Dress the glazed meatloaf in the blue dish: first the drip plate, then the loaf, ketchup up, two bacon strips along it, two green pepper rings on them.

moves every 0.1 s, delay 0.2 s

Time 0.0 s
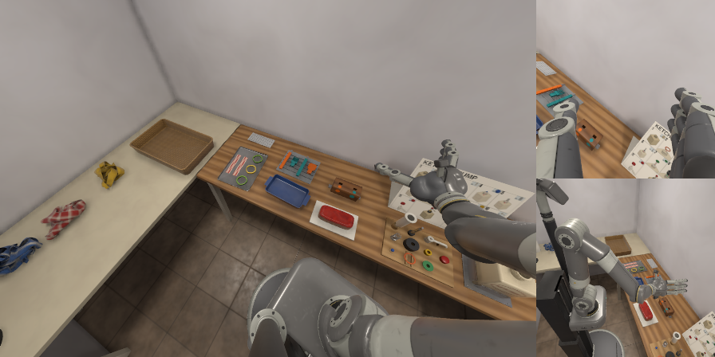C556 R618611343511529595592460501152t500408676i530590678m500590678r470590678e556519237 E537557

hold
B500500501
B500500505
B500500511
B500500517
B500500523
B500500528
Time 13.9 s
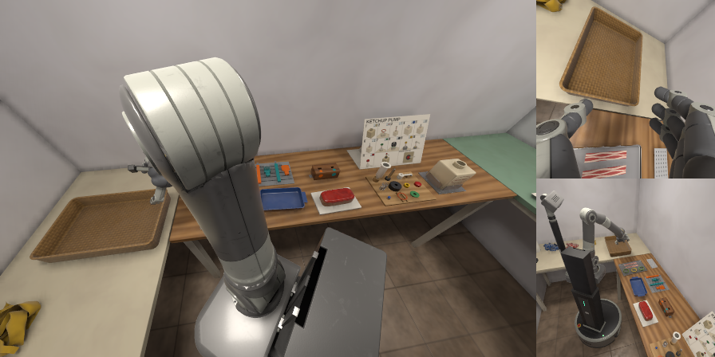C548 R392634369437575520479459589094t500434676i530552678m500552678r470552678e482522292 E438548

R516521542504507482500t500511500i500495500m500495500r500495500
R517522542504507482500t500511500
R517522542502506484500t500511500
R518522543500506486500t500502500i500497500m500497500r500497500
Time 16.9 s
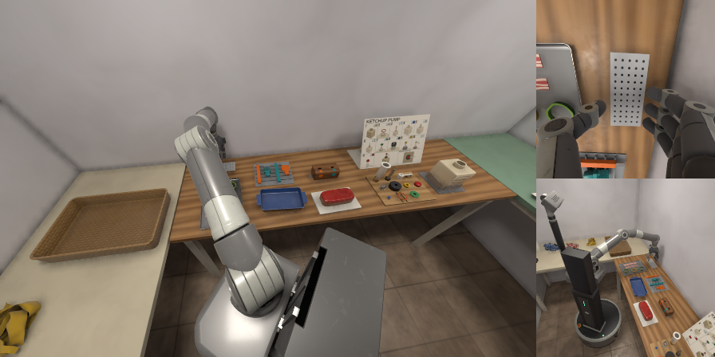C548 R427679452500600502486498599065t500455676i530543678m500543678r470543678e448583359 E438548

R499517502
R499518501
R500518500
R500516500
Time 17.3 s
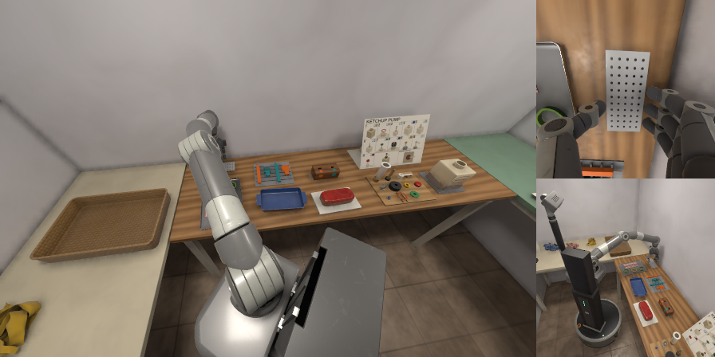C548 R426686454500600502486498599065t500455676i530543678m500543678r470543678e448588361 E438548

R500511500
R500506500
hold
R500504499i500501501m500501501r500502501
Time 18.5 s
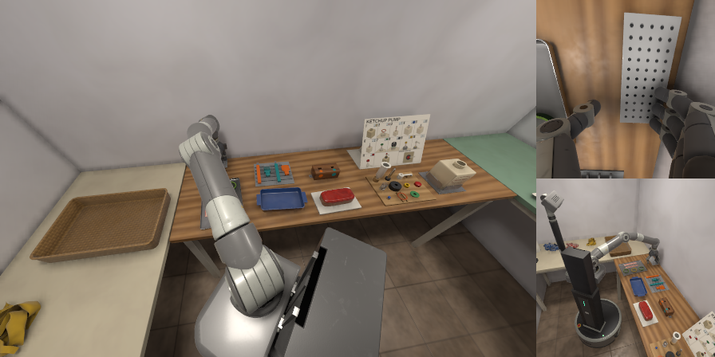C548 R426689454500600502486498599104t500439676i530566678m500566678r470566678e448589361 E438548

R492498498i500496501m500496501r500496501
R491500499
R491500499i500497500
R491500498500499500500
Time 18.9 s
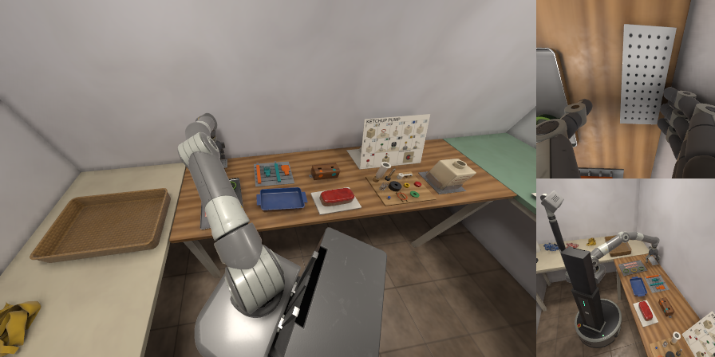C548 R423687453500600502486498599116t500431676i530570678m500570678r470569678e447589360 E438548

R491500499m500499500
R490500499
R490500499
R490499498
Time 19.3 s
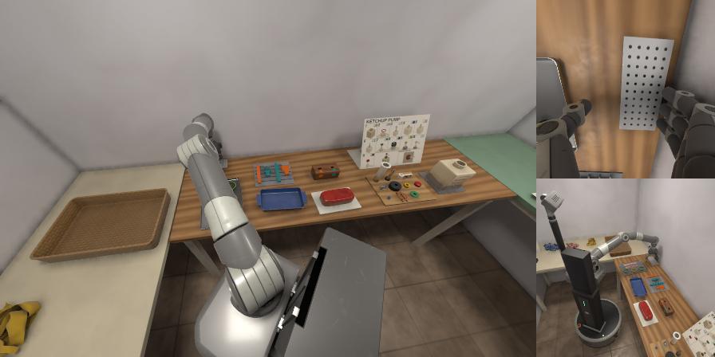C548 R419687453500600502485498599116t500430676i530568678m500568678r470569678e446591360 E438548

R491500498
R493502499
R495504500
R497505500
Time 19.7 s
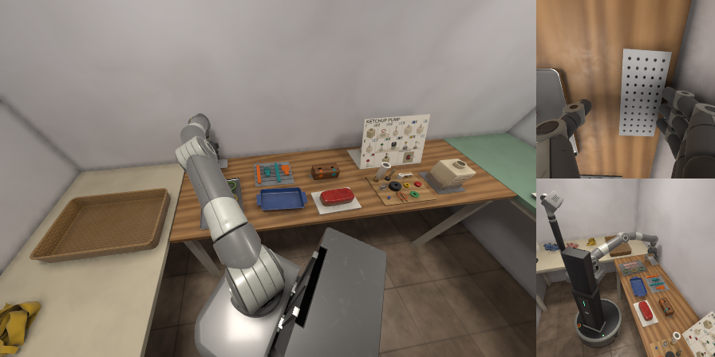C548 R415687452500600502485498599115t500429676i530568678m500568678r470569678e444593360 E438548

R499506500
R500505500
R501503500
hold
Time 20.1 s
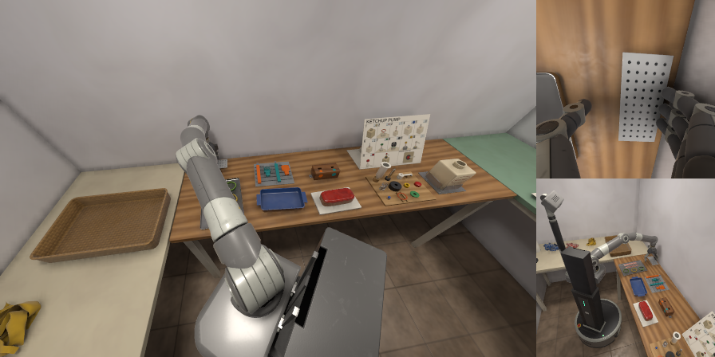C548 R414690452500600502485498599115t500429676i530568678m500568678r470569678e444595360 E438548

R500500500
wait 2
R500501500t500504500i500495500m500496500r500496500
R500502501t500511500i500487500m500488500r500489500
Rt500511500r500488500
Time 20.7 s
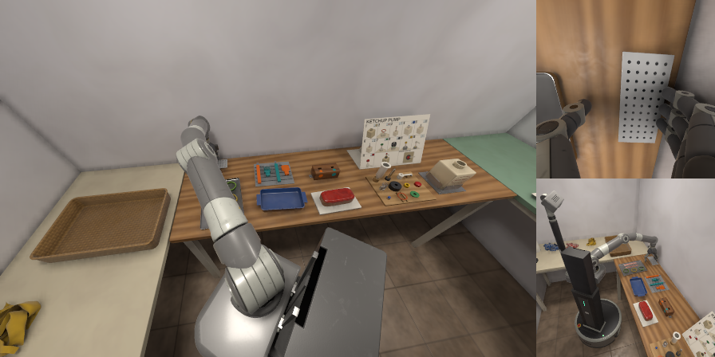C548 R414690452500600502485498599114t500430676i530567678m500568678r470568678e444595360 E438548

Rt500509500i500487500m500488500r500488500
Rt500506500i500502500m500488500r500488500
Rt500505500m500488500r500488500
Rt500506499m500499500r500488500
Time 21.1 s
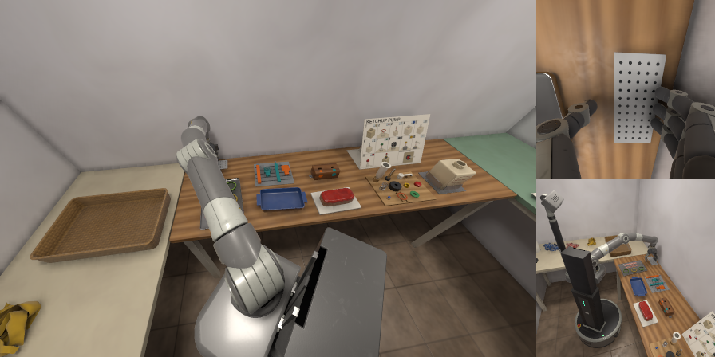C548 R414690453500600503485497599091t500440676i530555678m500555678r470555678e444595361 E438548

Rt500508499m500503500r500495500
R500502499t500509500r500501500
Rt500499500i500499500m500499500r500499500
Rt500501500i500496500m500494500r500497500
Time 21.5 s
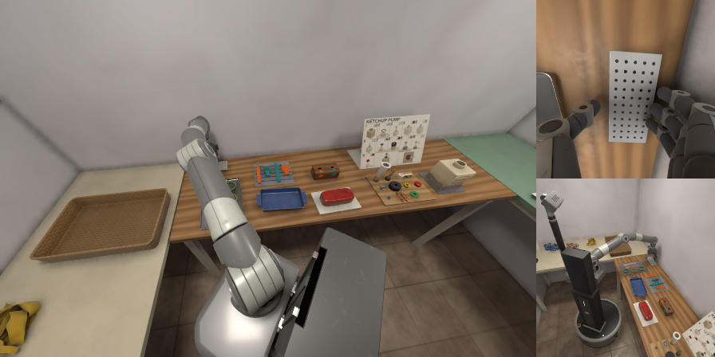C548 R414690453500600503485497599082t500448676i530561678m500554678r470549678e444595360 E438548

Rt500506500i500493501m500491500r500494500
R500502499t500514498i500491500m500490499r500491499
Ri500493500
Rt500509499
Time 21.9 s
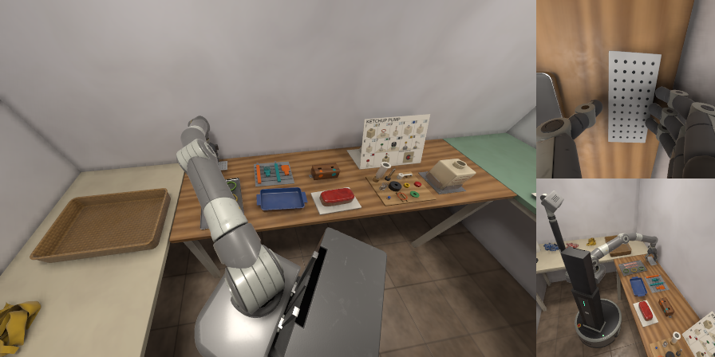C548 R414690453500600503485497599071t500453676i530555678m500547678r470545678e444595360 E438548

R500502499t500501500i500499500m500498500r500498500
Rt500493501i500504500m500503500r500502500
Rt500490501i500506500m500504501r500503501
Rt500489501i500506500m500505501
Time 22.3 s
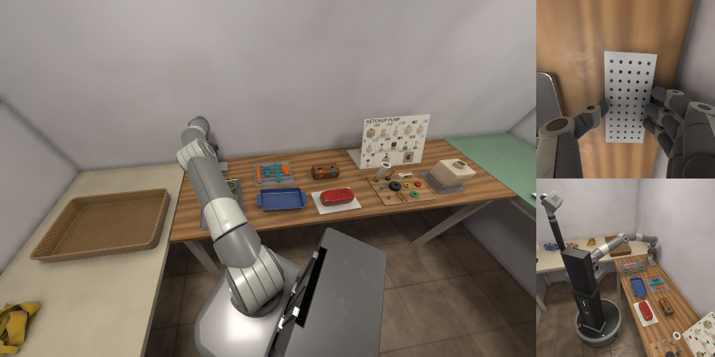C548 R414690453500600502485498599062t500459675i530552678m500544677r470543677e444595360 E438548

Rt500494501i500503500m500504501
Rt500509499i500492500m500493500r500495500
Rt500517498i500488499m500489499r500492499
Rt500518498i500488500m500488499r500491500
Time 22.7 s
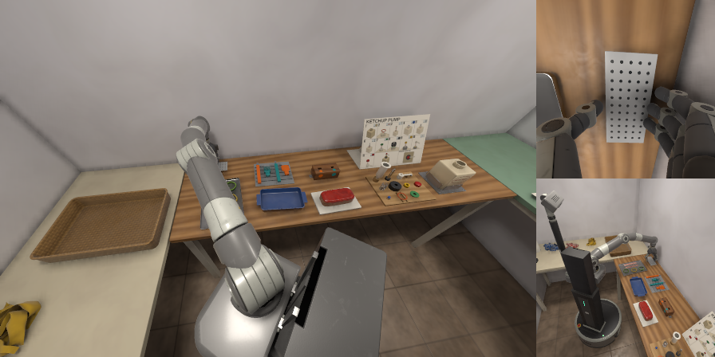C548 R414690452500600503485497599072t500451676i530556678m500546678r470544678e444595360 E438548

Rt500510499i500494500m500493500r500492500
Rt500503500i500499501m500496500r500494500
R500503500i500501500
hold
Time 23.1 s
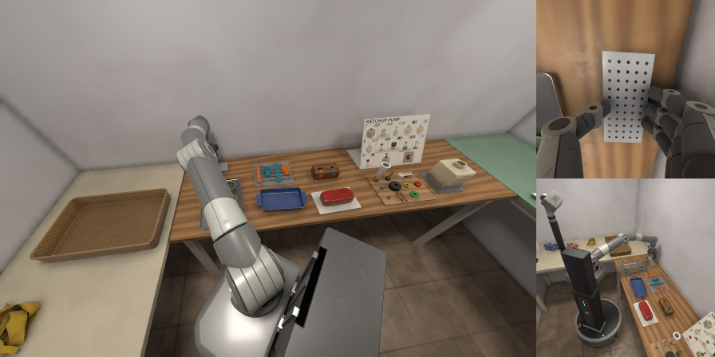C548 R414690453500600502485498599053t500463674i530545678m500540678r470540678e444595361 E438548

R500503500
R500503501
hold
R500503501
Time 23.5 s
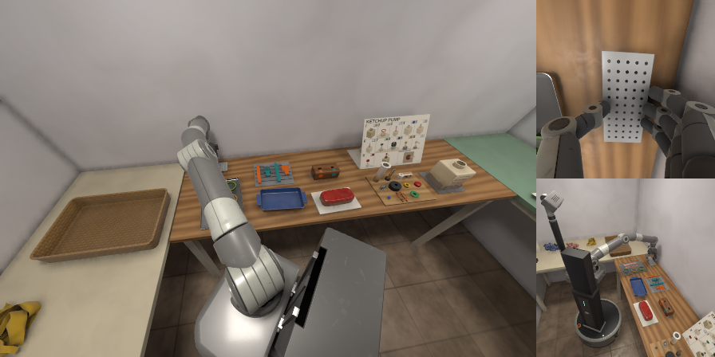C548 R414690453500600502485498599053t500462675i530546678m500539678r470539678e444596361 E438548

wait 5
Rt500502500
Rt500499500i500499500m500501500r500500499
Rt500495501i500498500m500504500r500504500
Rt500493501m500505500r500505500
Rt500492501m500505500
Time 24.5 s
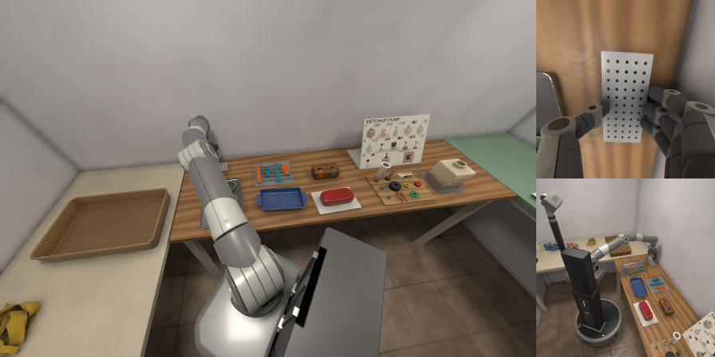C548 R414690453500600502485498599053t500461675i530546678m500538678r470538677e444597361 E438548

Rt500491501
Rt500491501
Rt500491501
hold
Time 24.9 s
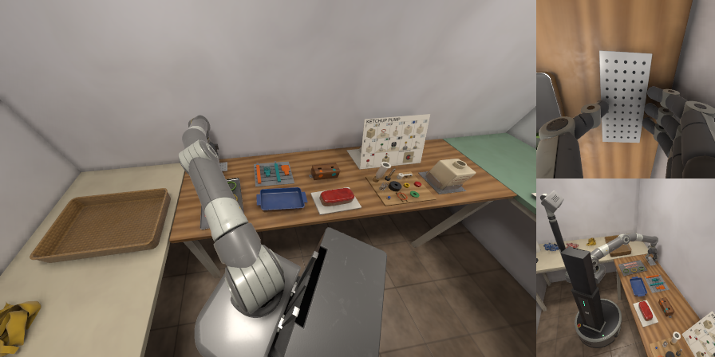C548 R414690453500600502485498599062t500458675i530544678m500543678r470543678e445597361 E438548

Rt500492501
hold
Rt500494501
Rt500506501i500493500m500493500r500493500
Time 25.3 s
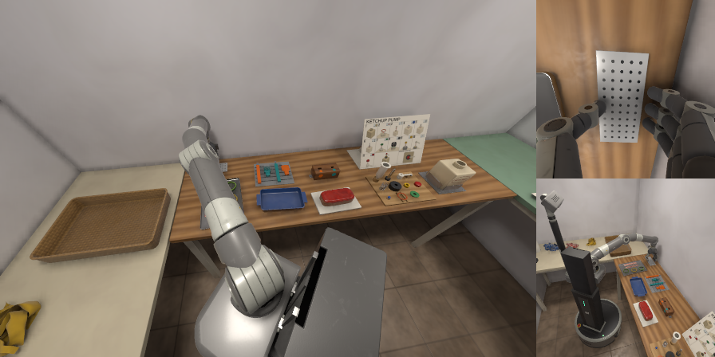C548 R414690453500600502485498599066t500454675i530544678m500543678r470543678e445597361 E438548

Rt500511500i500488500m500488500r500488500
Rt500511500i500488500
Rt500511500i500495500m500496500r500495500
Rt500501500i500499500r500501500
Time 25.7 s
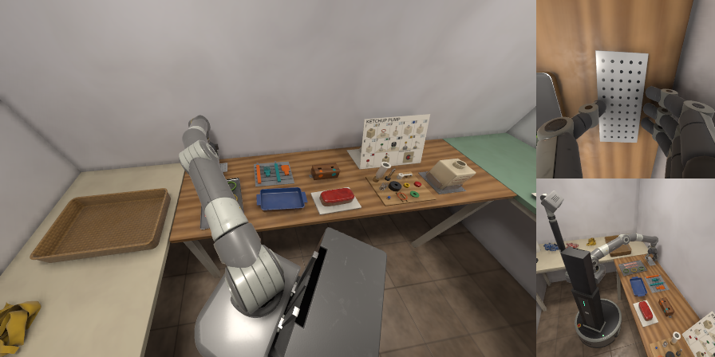C548 R414690453500600501485499599055t500457676i530537678m500536678r470535678e445597362 E438548

Rt500505499i500499500m500499500r500498500
Rt500509498i500496499m500496499r500496499
Rt500513497i500494499m500494499r500494499
R499502501
R499499501
R500494501
R500488500
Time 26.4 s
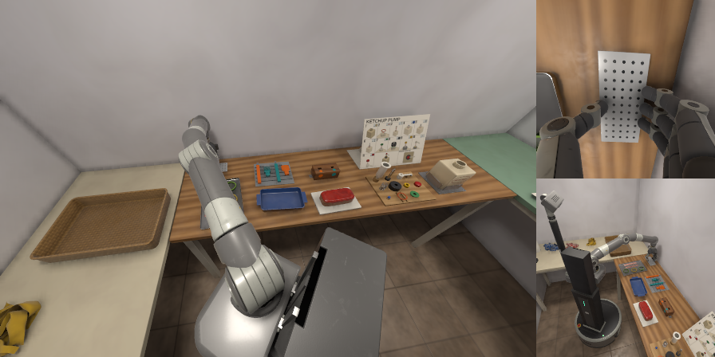C548 R414690453500600502485498599053t500458676i530534678m500534678r470534678e445596361 E438548

R500486500
R500489500
R500493500
hold
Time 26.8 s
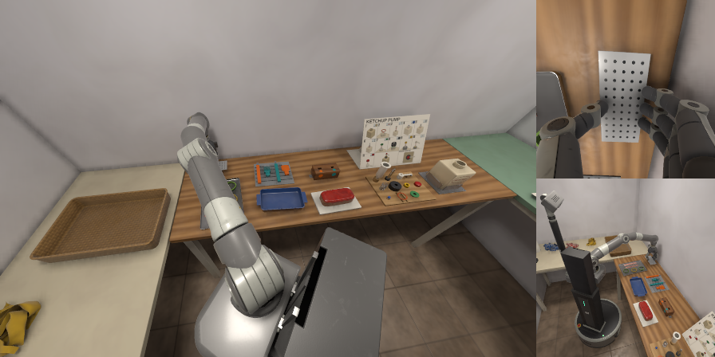C548 R414685453500600502485498599053t500458676i530535678m500534678r470534678e445594361 E438548

hold
hold
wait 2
R500494500
R501488499
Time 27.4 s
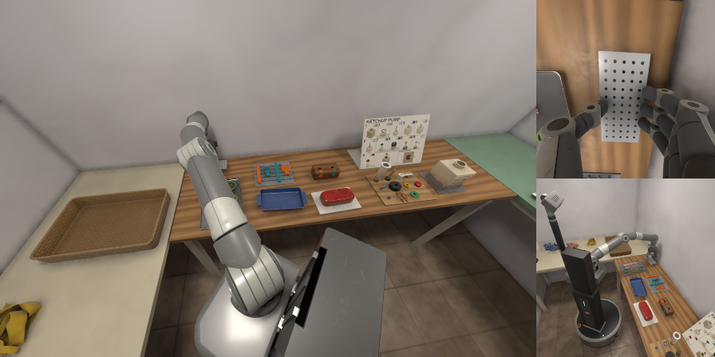C548 R414685453500600502485498599053t500458676i530535678m500534678r470534678e445593360 E438548

R507481496
R513478492
R522477487500501500500e501464485
R531480481
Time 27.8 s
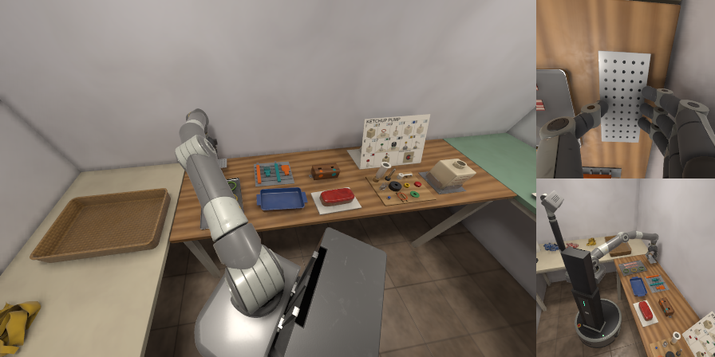C548 R416679452500600502485498599053t500458676i530535678m500534678r470534678e445586358 E438548

R539485476
R543490474499501499500
R545494473
R544496473499501500500
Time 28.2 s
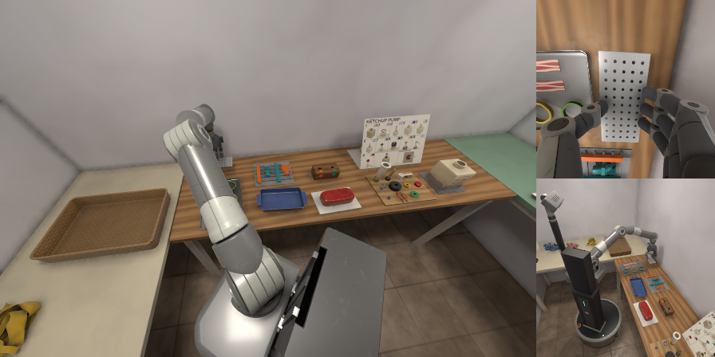C548 R430671443499600502486497599053t500458676i530535678m500534678r470534678e449567349 E438548

R545498473
R546499473500501499500
R545500473499502499500
R544499473
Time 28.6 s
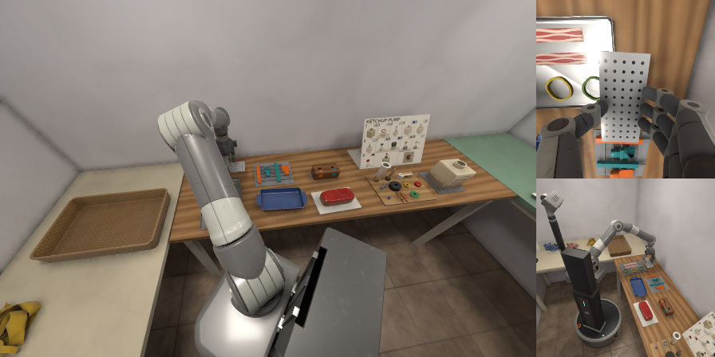C548 R450670431499600502487498599053t500458676i530535678m500534678r470534678e456553342 E438548

R545499473
R545499473500501500500
R545499473500502500500
R545500473
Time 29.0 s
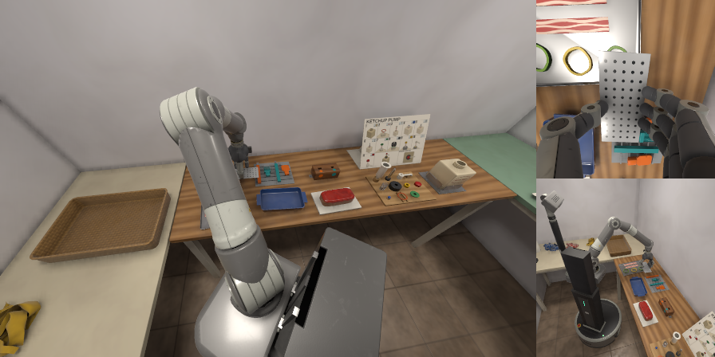C548 R470670419499600502489498599053t500458676i530535678m500534678r470534678e465544336 E438548

R545500473499501499500e515488490
R544501473499501499500
R544502473
R545504473500502500500
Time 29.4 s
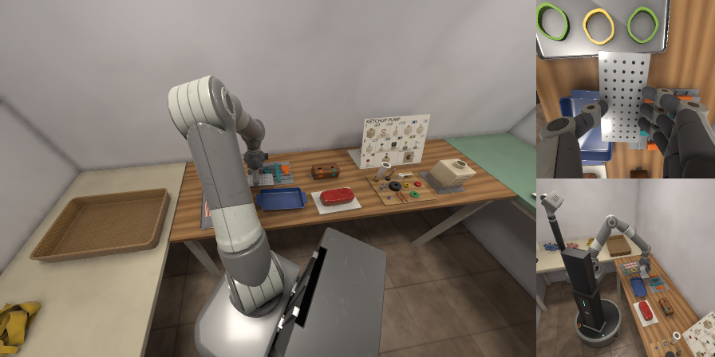C548 R490670407500600502491498600053t500458676i530535678m500534678r470534678e473538331 E438548

R543507474
R539509476499501499500
R532510480499501499500
R525511485
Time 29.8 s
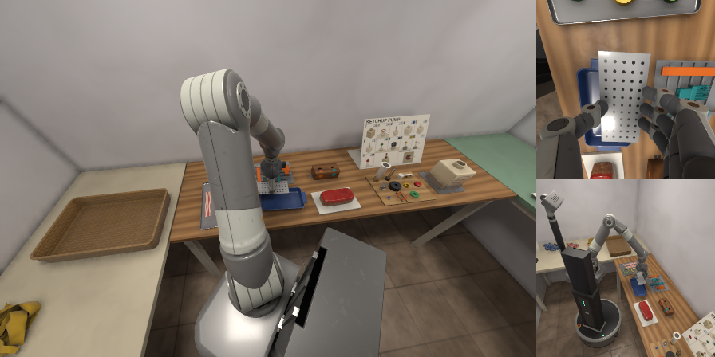C548 R509673396499600502493498600053t500458676i530535678m500534678r470534678e482535329 E438548

R516509490
R508507495
R502503498
R501500500
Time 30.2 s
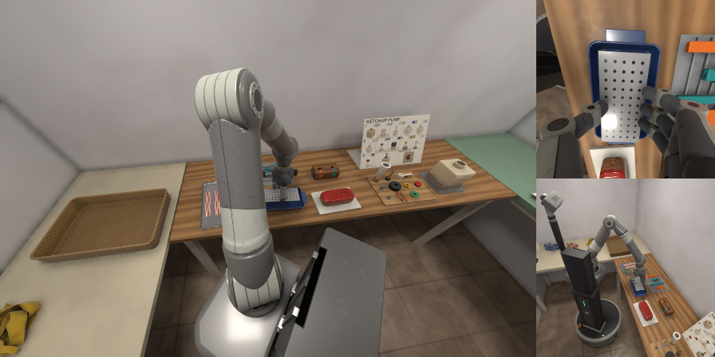C548 R518677390500600502494498600053t500458676i530535678m500534678r470534678e485536331 E438548

hold
hold
R499503502
R499506503500499500500
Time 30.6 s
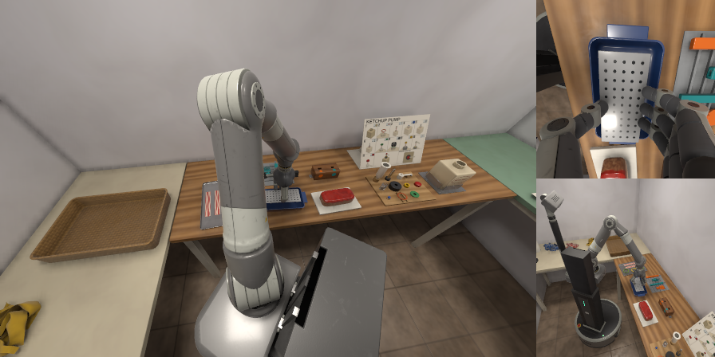C548 R519678390500600502494498600053t500458676i530535678m500534678r470534678e485536331 E438548

R500512503
R501517502
R500519501
R499518500
